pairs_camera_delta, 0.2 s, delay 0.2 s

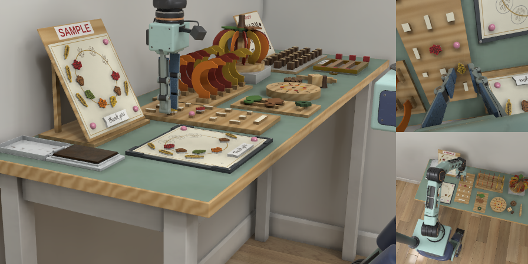R -66 -69 1501, -2 96 28, -37 25 -89, 31. Base. Camera 401, 2 -96 -28

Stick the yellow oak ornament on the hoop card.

position x=+0 y=+0 z=+0 grip=-16 | base forward=+0 left=+0 turn_left=+0.0
